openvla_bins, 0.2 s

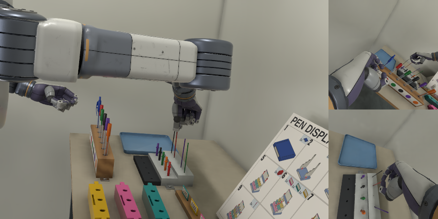R 40 68 1262, -15 96 22, 32 -17 93, 0, tips 17 38 106, 20 51 108, 6 43 68, -10 40 61, -21 40 55. L -296 -12 1359, 72 55 -42, -57 12 -81, 3, tips 17 -34 106, 18 -60 108, 7 -44 74, -10 -40 66, -21 -39 60. Camera 1245, 13 -96 -23

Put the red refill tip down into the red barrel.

128 127 128 128 128 128 0 128 128 128 128 128 128 128 128 127 128 128 127 128 129 127 128 128 128 128 128 128 10 128 128 128 128 128 128 128 128 128 128 128 128 128 128 128
